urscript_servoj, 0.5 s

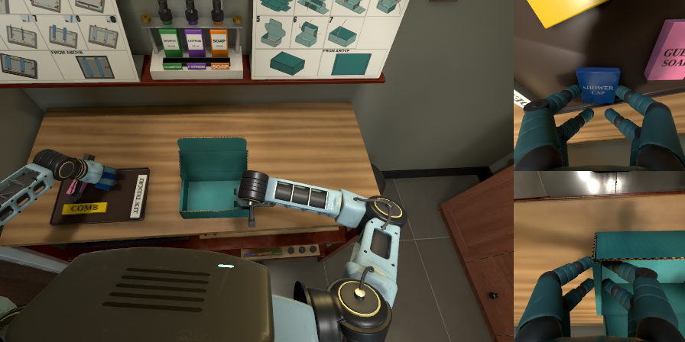R joints 55 41 -77 121 -132 90 167, 416 -109 834, 26 -1 -97, 3 100 0, 10, tips 18 -15 129, 19 11 129, -19 11 130, -19 -15 130. L joints 66 68 -87 91 78 -49 -83, 541 359 805, 35 -12 -93, 32 95 0, 44, tips 18 28 130, 19 -32 130, -19 -15 127, -19 16 127. Torso joints 676. Base. Camera 89 -58 1637, 47 -9 -88, -8 -100 6
servoj([0.9627, 0.7176, -1.3442, 2.1061, -2.3079, 1.5789, 2.9128]) # right
rq_move(232) # right
set_thumb([0.018, -0.015, 0.129]) # right
set_index([0.019, 0.011, 0.129]) # right
set_middle([-0.019, 0.011, 0.130]) # right
set_ring([-0.019, -0.015, 0.130]) # right
servoj([1.1493, 1.1820, -1.5122, 1.5850, 1.3533, -0.8606, -1.4487]) # left
rq_move(155) # left
set_thumb([0.018, 0.028, 0.130]) # left
set_index([0.019, -0.032, 0.130]) # left
set_middle([-0.019, -0.015, 0.127]) # left
set_ring([-0.019, 0.016, 0.127]) # left
set_torso([0.676])
set_base([0.000, 0.000, 0.0000])

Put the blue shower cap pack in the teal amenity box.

servoj([1.0362, 0.7711, -1.2447, 2.1984, -2.1300, 1.6765, 2.8241]) # right
rq_move(208) # right
set_thumb([0.018, -0.018, 0.130]) # right
set_index([0.019, 0.015, 0.130]) # right
set_middle([-0.019, 0.015, 0.130]) # right
set_ring([-0.019, -0.015, 0.129]) # right
servoj([1.2222, 1.2426, -1.4562, 1.6728, 1.3834, -0.9857, -1.4417]) # left
rq_move(184) # left
set_thumb([0.018, 0.030, 0.131]) # left
set_index([0.019, -0.030, 0.131]) # left
set_middle([-0.019, -0.027, 0.131]) # left
set_ring([-0.019, 0.027, 0.131]) # left
set_base([0.000, 0.000, 0.0002])
